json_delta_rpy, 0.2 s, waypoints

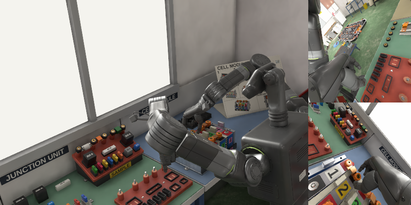R 443 33 977, 0 -1 -100, 91 41 0, 20, tips 15 22 124, 15 71 126, 6 43 74, -10 41 66, -22 39 59. L 329 331 1004, 0 0 -100, 83 -56 0, 20, tips 15 -22 124, 15 -71 126, 7 -43 74, -10 -40 66, -22 -39 59. Base. Camera -412 1020 1724, 68 -61 -41, -69 -72 -8

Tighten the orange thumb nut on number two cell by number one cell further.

{"right": {"position": {"x": 0.1, "y": -0.5, "z": 0.4}, "rotation": {"roll": 0.1, "pitch": -0.1, "yaw": -0.1}, "thumb": {"thumb_x": -0.3, "thumb_y": -0.4, "thumb_z": 0.0}, "index": {"index_x": -0.3, "index_y": -0.1, "index_z": -0.1}, "middle": {"middle_x": 0.0, "middle_y": 0.1, "middle_z": 0.2}, "ring": {"ring_x": 0.0, "ring_y": 0.0, "ring_z": 0.1}, "little": {"little_x": 0.3, "little_y": 0.1, "little_z": -0.3}}, "left": {"position": {"x": -0.1, "y": 0.1, "z": -0.1}, "thumb": {"thumb_x": 0.1, "thumb_y": -0.1, "thumb_z": 0.0}, "index": {"index_x": 0.0, "index_y": -0.4, "index_z": 0.1}, "middle": {"middle_x": 0.0, "middle_y": 0.0, "middle_z": 0.1}, "ring": {"ring_x": 0.0, "ring_y": 0.0, "ring_z": 0.1}, "little": {"little_x": 0.5, "little_y": -0.1, "little_z": -0.6}}, "base": {"forward": -0.1, "left": 0.0, "turn_left": 0.0}}
